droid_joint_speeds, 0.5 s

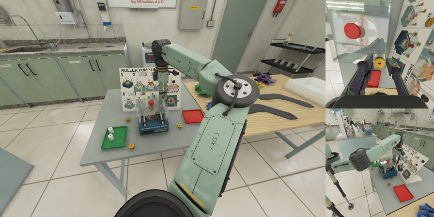R joints 54 114 -86 79 -66 98 114, 775 -105 958, -1 0 -100, 100 6 -1, 34. Torso joints 572. Base. Camera 239 -15 1311, 75 -13 -65, -18 -98 0

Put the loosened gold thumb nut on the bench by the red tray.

[0.01, 0.00, 0.00, 0.00, 0.01, -0.01, 1.20, 0.84, -0.001, 0.000, 0.000, 0.000]
